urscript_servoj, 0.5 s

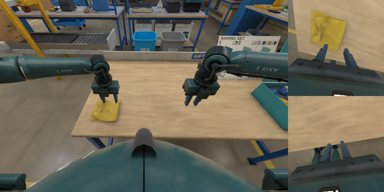R joints 98 54 -103 119 -89 82 -117, 397 -209 176, 1 1 -100, 2 -100 -1, 29. L joints 91 39 -106 100 -93 77 -117, 459 177 114, -1 4 -100, 3 -100 -4, 52. Torso joints 425. Base. Head 0 49. Camera 107 0 550, 66 0 -75, 0 -100 0
servoj([1.7174, 0.9417, -1.8000, 2.0698, -1.5533, 1.4236, -2.0450]) # right
rq_move(188) # right
servoj([1.5940, 0.6869, -1.8506, 1.7483, -1.6153, 1.3482, -2.0476]) # left
rq_move(135) # left
set_torso([0.425])
set_base([0.000, 0.000, 0.0000])
set_head([-0.0003, 0.8512])

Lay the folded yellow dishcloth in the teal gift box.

servoj([1.4807, 0.6042, -1.8826, 1.6319, -1.6892, 1.2562, -2.0774]) # left
rq_move(128) # left
set_head([0.0027, 0.8511])
